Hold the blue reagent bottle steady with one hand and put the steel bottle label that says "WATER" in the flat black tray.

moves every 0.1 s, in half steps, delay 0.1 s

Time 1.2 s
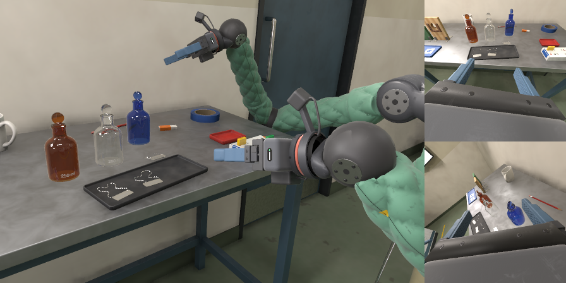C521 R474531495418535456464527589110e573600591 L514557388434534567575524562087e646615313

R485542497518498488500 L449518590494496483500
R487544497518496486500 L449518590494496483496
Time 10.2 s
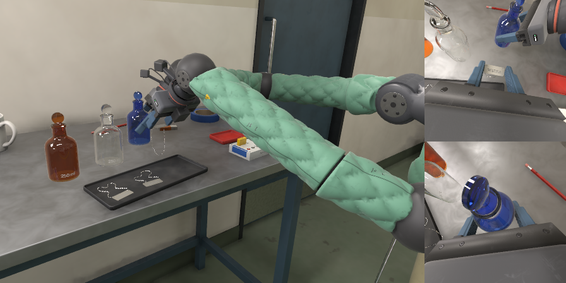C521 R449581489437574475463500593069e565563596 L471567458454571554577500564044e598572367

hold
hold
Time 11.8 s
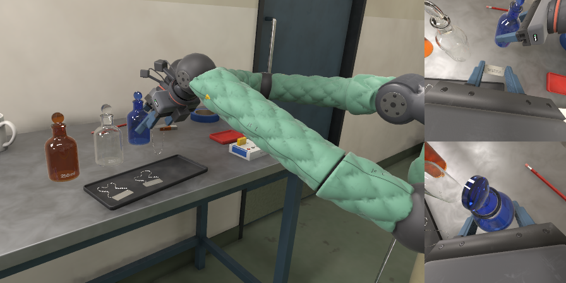C521 R449581489437574475463500593069e565563596 L471567458454571554577500564044e598572367

hold
hold
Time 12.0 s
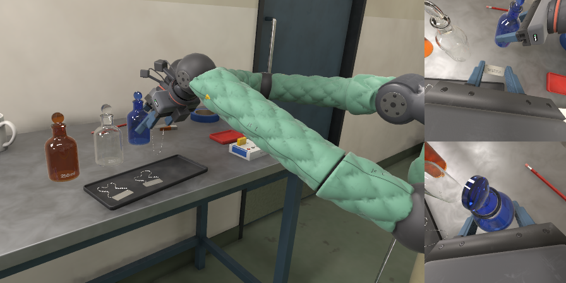C521 R449581489437574475463500593069e565563596 L471567458454571554577500564044e598572367

hold
hold
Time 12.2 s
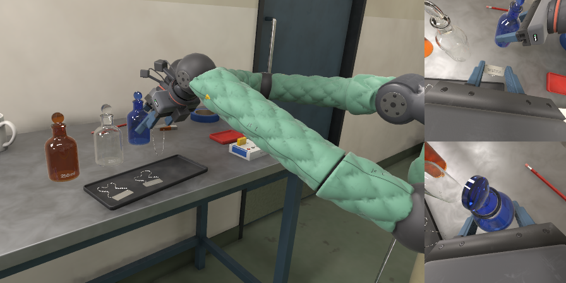C521 R449581489437574475463500593069e565563596 L471567458454571554577500564044e598572367

hold
hold
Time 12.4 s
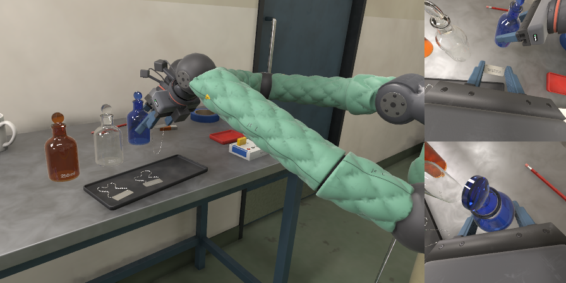C521 R449581489437574475463500593069e565563596 L471567458454571554577500564044e598572367

hold
hold
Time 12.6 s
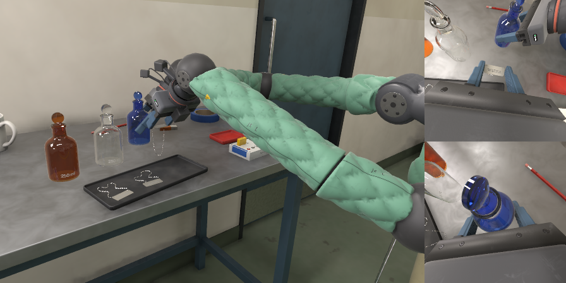C521 R449581489437574475463500593069e565563596 L471567458454571554577500564044e598572367

hold
hold
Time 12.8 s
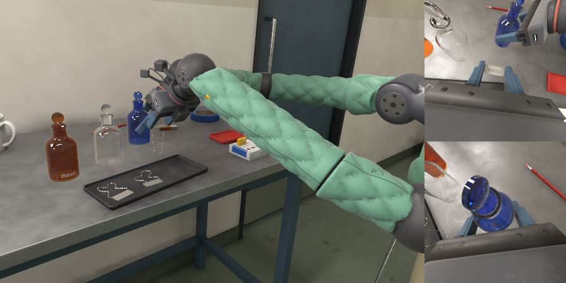C521 R449581489437574475463500593069e565563596 L471567458454571554577500564044e598572367

hold
hold
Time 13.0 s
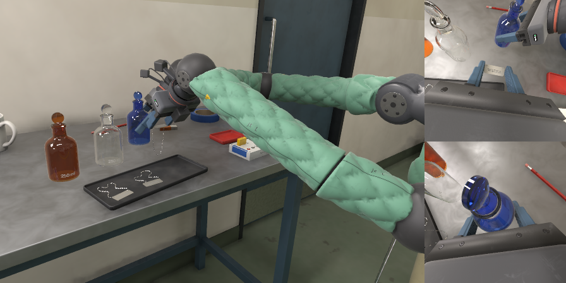C521 R449581489437574475463500593069e565563596 L471567458454571554577500564044e598572367

hold
L513492485
L524488467
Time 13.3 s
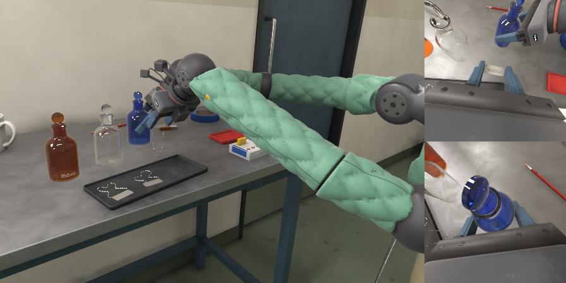C521 R449581489437574475463500593069e565563596 L471567458454571554577500564044e598572367

L533486450
R504496499 L540490445500500500500e515512454
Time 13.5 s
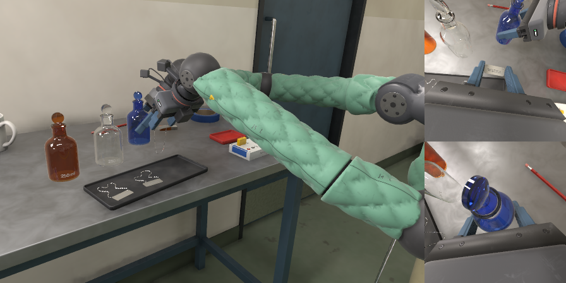C521 R449581489437574475463500593069e565563596 L474566453454571554576500564044e599574363

L541512449
L537536454
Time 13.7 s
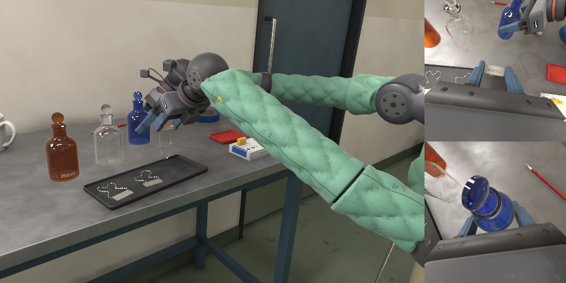C521 R449581489437574475463500593069e565563596 L478566447454571554576501565044e601575357

L530558467
L524562477
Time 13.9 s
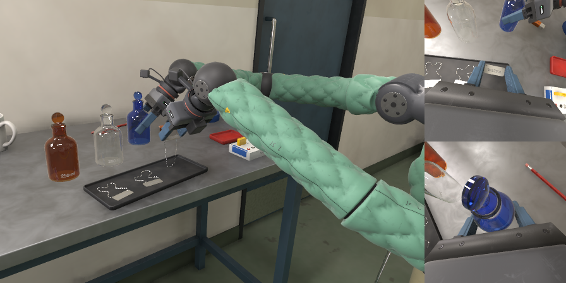C521 R449581489437574475463500593069e565563596 L482571443454570554576500565044e604580351

R504496501 L519558484
L518552486
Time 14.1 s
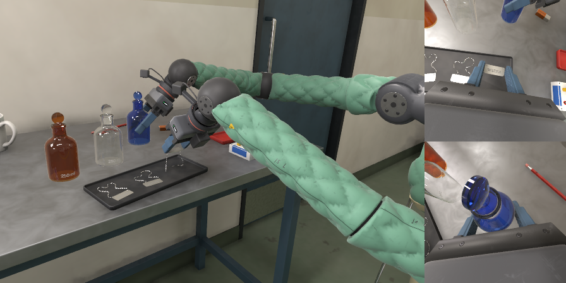C521 R449581489437574475463500593069e565563596 L484578441454571554576500564044e607585349

L516540489
L514534491e507520496
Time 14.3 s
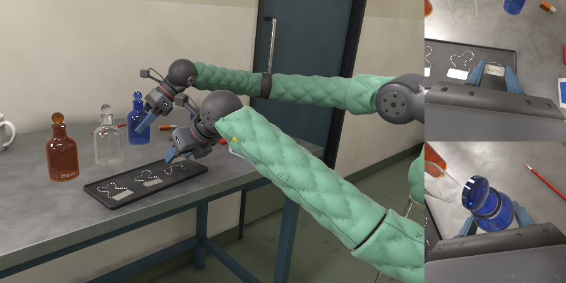C521 R449581489437574475463500593069e565564596 L485584440454571554576500564044e609590347

L509522492
L507514494
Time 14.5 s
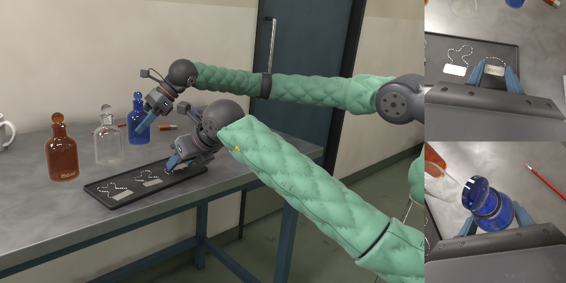C521 R449581489437574475463500593069e565564596 L486587439454571554576500565044e611592345

L506506499
hold
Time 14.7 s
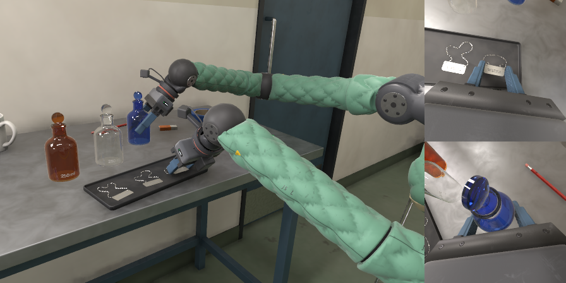C521 R449581489437574475463500593069e565564596 L487589438454571554576500564044e612593345

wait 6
L502496502500500500516
hold
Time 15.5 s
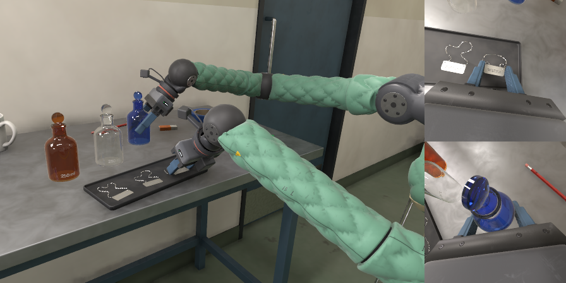C521 R449581489437574475463500593069e565564596 L487589438454571554576500564044e612594345

hold
hold
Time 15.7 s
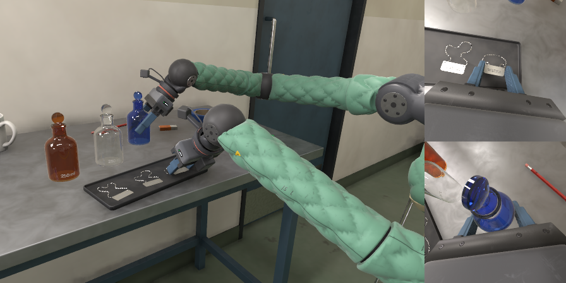C521 R449581489437574475463500593069e565564596 L487589438454571554576500564045e612594345

hold
hold
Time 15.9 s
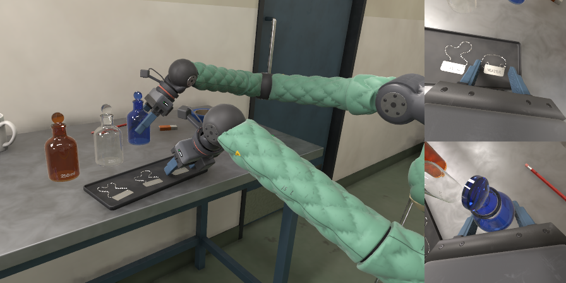C521 R449581489437574475463500593069e565564596 L487589438454571554576500564060e612594345

L504486497
L505470497
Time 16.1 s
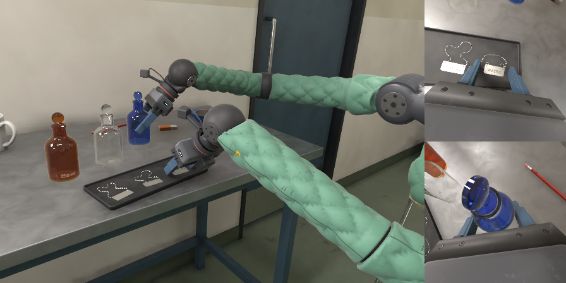C521 R449581489437574475463500593069e565564596 L487589438454571554576500564060e612594345

L509450494
L511436492
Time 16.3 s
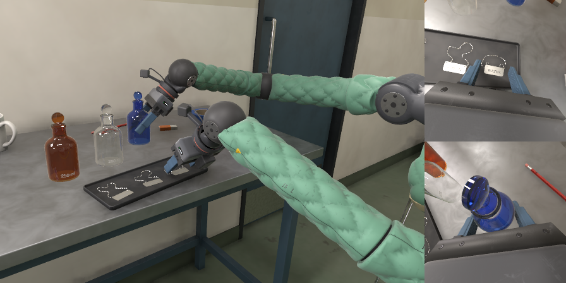C521 R449581489437574475463500593069e565564596 L487587438454571554576500564060e611593344

L513426485
L518422480e492458489
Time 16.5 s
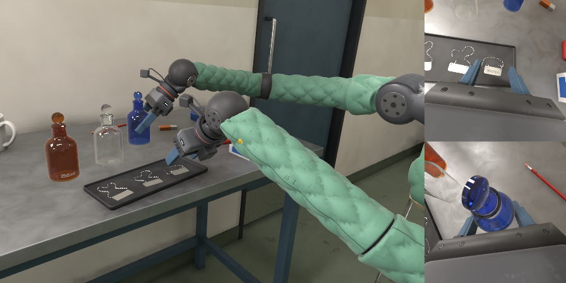C521 R449581489437574475463500593069e565564596 L488580437454571554576500564060e611590344

L522426477
R504496499 L522434477
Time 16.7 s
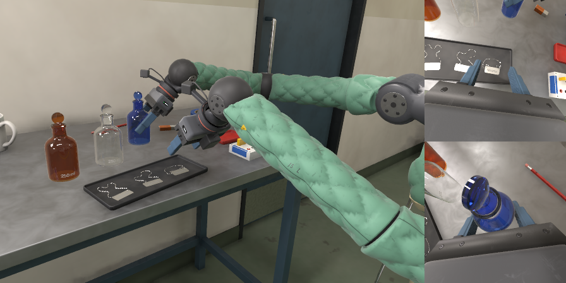C521 R449581489437574475463500593069e565564596 L489573435454571554576500565060e610586342

L520448479
L517454482
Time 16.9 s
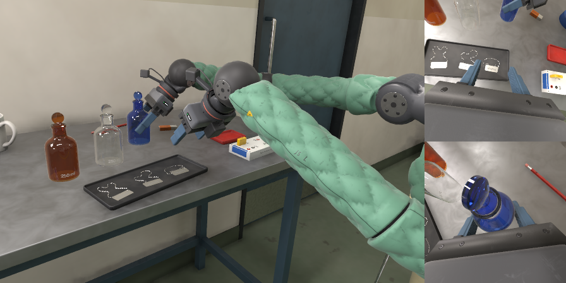C521 R449581489437574475463500593069e565564596 L491566433454571554576500564060e610582339

L512468489
hold
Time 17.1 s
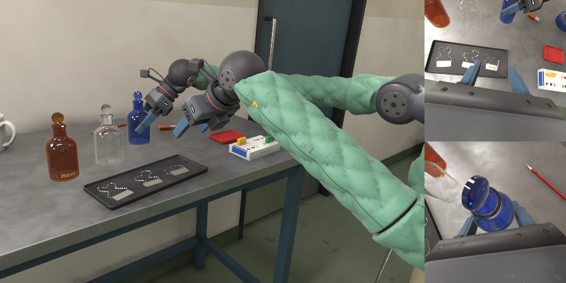C521 R449581489437574475463500593069e565564596 L493561431454571554576500565060e611580338

hold
hold
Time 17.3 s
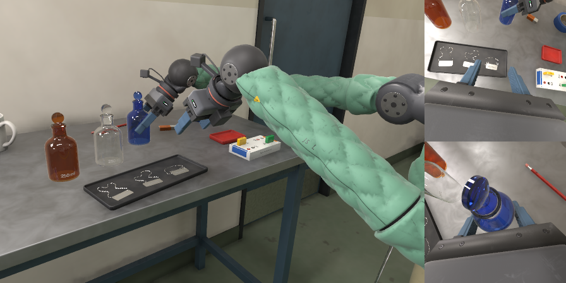C521 R449581489437574475463500593069e565563596 L493560430454571554576500564060e611579338

R504496501500500500536
L504496499
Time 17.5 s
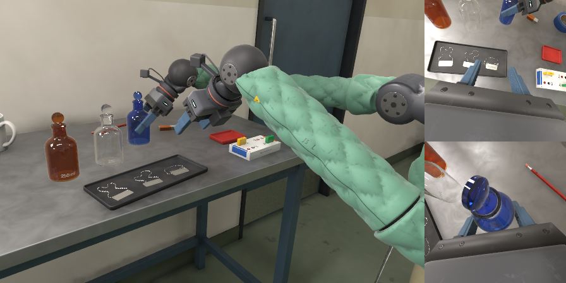C521 R449581489437574475463500593069e565564596 L493560430454571554576500564060e611579338

hold
hold
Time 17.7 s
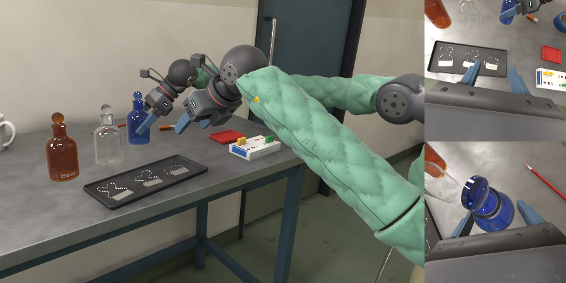C521 R449581489437574475463500593102e565564596 L493560430454571554576500564060e611579338

hold
hold
R511488502
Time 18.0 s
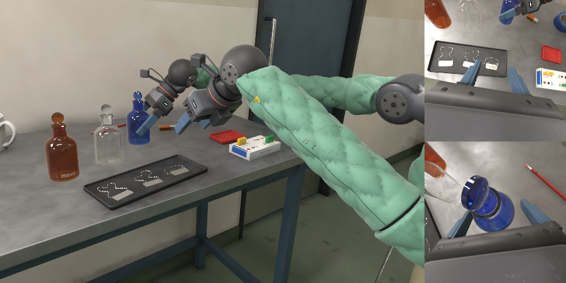C521 R449581489437574475463500593105e565564596 L493560430454571554576500564060e611580338

R522474506
R535460511500500500504
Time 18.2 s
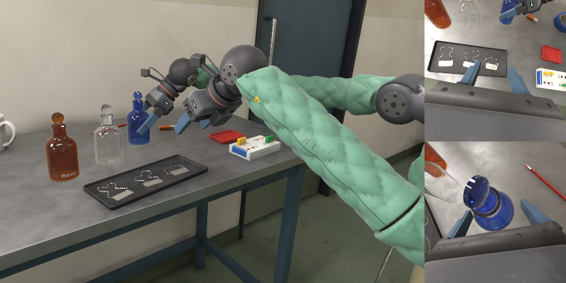C521 R450580489437574475463500593105e566564596 L493560430454571554576500564060e611580338

R546448517
R553436520500500500505
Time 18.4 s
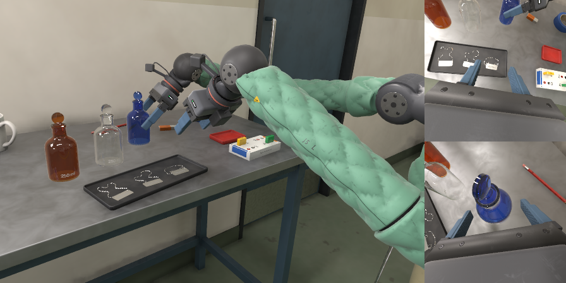C521 R454576491437574475463500593106e567569596 L493560430454571554576500564060e611580338

R551430518
R548432517
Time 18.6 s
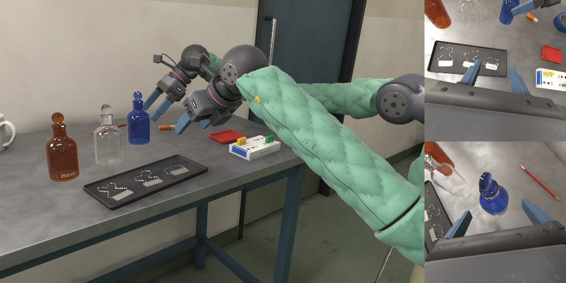C521 R459569493437573475463500593110e568575596 L493560430454571554576500564060e611580338

R544436514
R535446511
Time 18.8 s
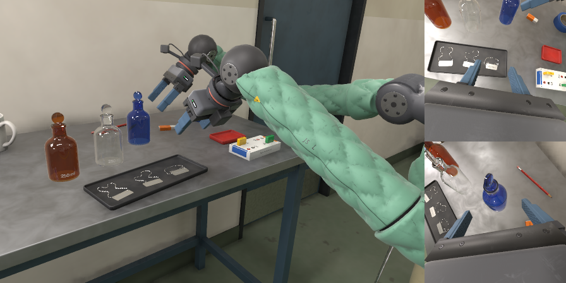C521 R464562495437574475463500593110e569578596 L493560430454571554576500564060e611580338

R529454510
R520468508
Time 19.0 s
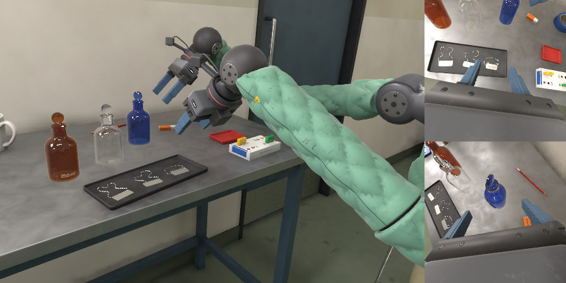C521 R467557496437573475463500593110e569578596 L493560430454571554576500564060e611580338

R511484502
hold
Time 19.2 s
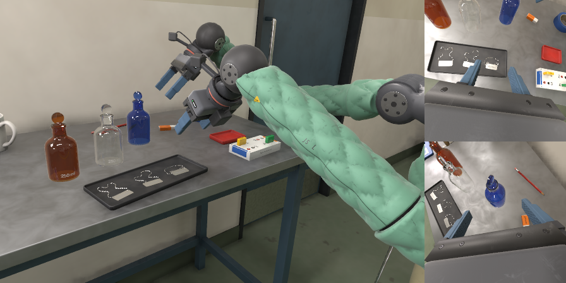C521 R469555497437574475463500593110e569578596 L493560430454571554576500564060e611580338

hold
hold
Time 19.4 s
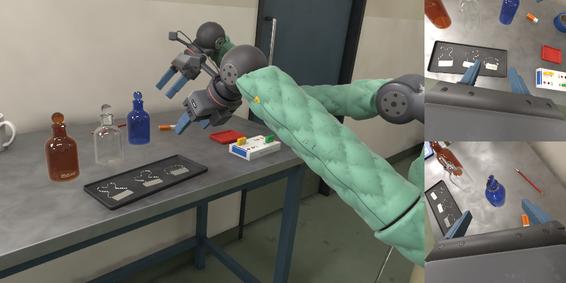C521 R469554497437574475463500593110e569578596 L493560430454571554576500564060e611580338

hold
hold
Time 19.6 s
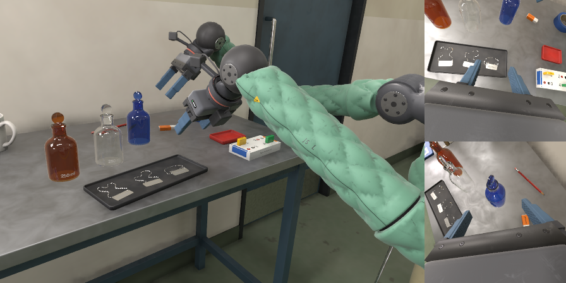C521 R469555497437574475463500593110e569578596 L493560430454571554576500564060e611580338

hold
hold
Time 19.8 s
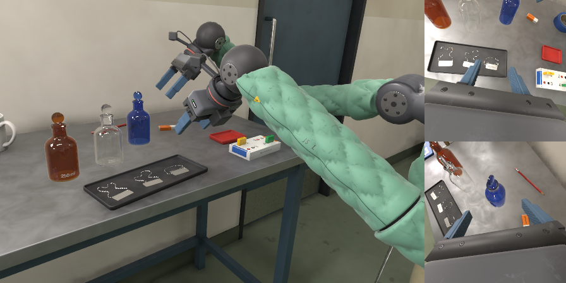C521 R469554497437574475463500593110e569578596 L493560430454571554576500564060e611580338

hold
hold
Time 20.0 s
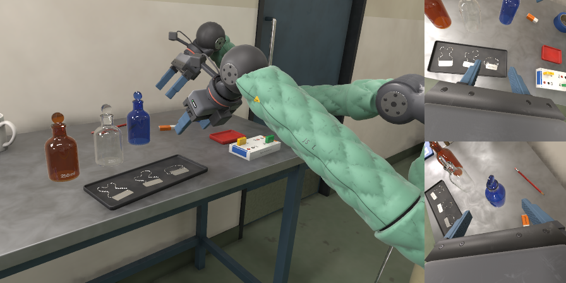C521 R469555497437574475463500593110e569578596 L493560430454571554576500564060e611580338

done
